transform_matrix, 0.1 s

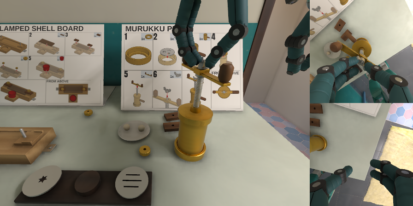R 477 -273 199, 0 0 -100, 33 -94 0, 34, tips 0 -26 145, 12 25 147, -12 25 146. L 447 -72 218, 1 1 -100, -64 -77 -1, 10, tips 0 14 146, 12 -13 147, -12 -12 146. Base. Head 1 29. Camera 199 2 267, 88 2 -48, 2 -100 0
right matrix: 0.945 0.328 -0.005 0.477 0.328 -0.945 -0.003 -0.273 -0.005 0.002 -1.000 0.199; gripper: 0.034; thumb: 0.000 -0.026 0.145; index: 0.012 0.025 0.147; middle: -0.012 0.025 0.146
left matrix: 0.772 -0.636 0.005 0.447 -0.636 -0.771 0.008 -0.072 -0.001 -0.010 -1.000 0.218; gripper: 0.010; thumb: 0.000 0.014 0.146; index: 0.012 -0.013 0.147; middle: -0.012 -0.012 0.146
base: 0.000 0.000 0.000
head: 0.022 0.502

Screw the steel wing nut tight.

right matrix: 0.945 0.328 -0.004 0.477 0.328 -0.945 -0.003 -0.273 -0.005 0.002 -1.000 0.200; gripper: 0.033
left matrix: 0.357 -0.934 0.007 0.449 -0.934 -0.357 0.009 -0.070 -0.006 -0.009 -1.000 0.218; gripper: 0.008; thumb: 0.000 0.013 0.145; index: 0.012 -0.012 0.147
